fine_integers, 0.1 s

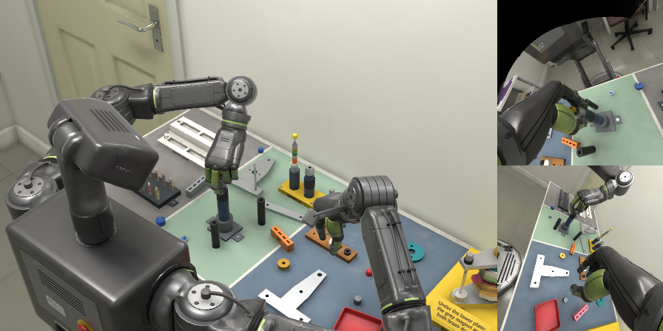R 373 -230 1006, 0 0 -100, 46 89 0, 15, tips 15 25 125, 15 68 126, 6 43 74, -10 40 66, -21 39 60. L 427 100 945, -1 0 -100, 96 27 -1, 13, tips 14 -31 124, 24 -56 125, 6 -60 126, -10 -40 58, -21 -40 53. Base. Camera -405 -712 1926, 59 51 -62, 63 -77 -3
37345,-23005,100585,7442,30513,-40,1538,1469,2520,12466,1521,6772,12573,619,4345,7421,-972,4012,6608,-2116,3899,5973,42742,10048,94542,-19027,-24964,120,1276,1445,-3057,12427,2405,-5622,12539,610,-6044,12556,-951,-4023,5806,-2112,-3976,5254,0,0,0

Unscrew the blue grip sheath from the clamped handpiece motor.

37352,-23022,100574,7442,30513,-45,1575,1471,2579,12495,1503,6816,12577,605,4331,7344,-974,4012,6613,-2074,3856,5925,42825,10086,94646,-17463,-26071,118,0,1745,-5257,11627,2105,-4522,12139,510,-4744,11956,-995,-4108,5741,-2111,-4070,5175,-2,-1,-1
